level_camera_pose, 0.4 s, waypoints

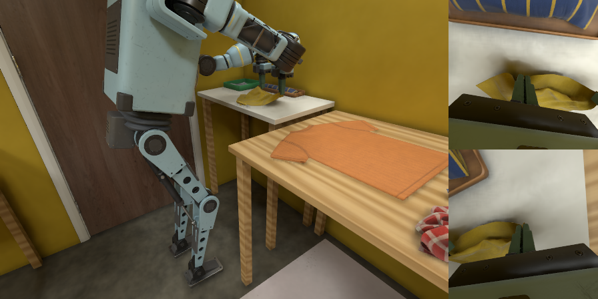R 262 269 1137, 3 100 2, 39 1 -92, 2. L 192 269 1298, 3 100 2, 43 0 -90, 2. Base. Camera 1127, -3 44 90, 100 6 0
R566567534503600502539501408002 L548567575503600502543500410002 B500500500

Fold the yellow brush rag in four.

R570560534507600505546501411000 L549560573507600504547500412000
